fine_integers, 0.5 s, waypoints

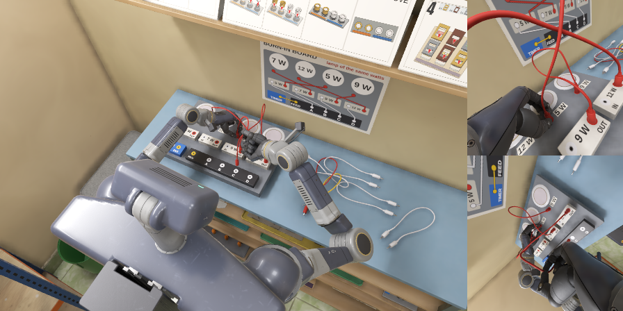R 479 91 261, 16 98 8, 20 5 -98, 0, tips 18 38 106, 19 51 107, 7 45 63, -10 43 56, -22 42 51. L 595 191 55, 2 -33 -94, -92 37 -15, 3, tips 15 -39 124, 25 -58 126, 7 -57 125, -10 -43 56, -22 -42 51. Base. Camera -107 -304 1202, 44 33 -83, 48 -87 -9
47870,9075,26117,-14962,-228,-2854,0,1776,3817,10606,1927,5106,10749,680,4500,6308,-1002,4304,5592,-2164,4195,5080,59480,19066,5541,16215,-24526,4347,349,1488,-3907,12361,2476,-5820,12586,685,-5692,12528,-980,-4281,5557,-2193,-4186,5061,0,0,0

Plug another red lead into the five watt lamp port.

47881,9034,26161,-14958,-233,-2860,0,1853,4459,10262,2112,4402,10302,679,4509,6311,-995,4263,5589,-2094,4113,5131,59656,19161,5741,16181,-24496,4287,709,1468,-3676,12383,2473,-6094,12604,704,-5963,12545,-990,-4302,5532,-2127,-4102,5151,-9,-64,0
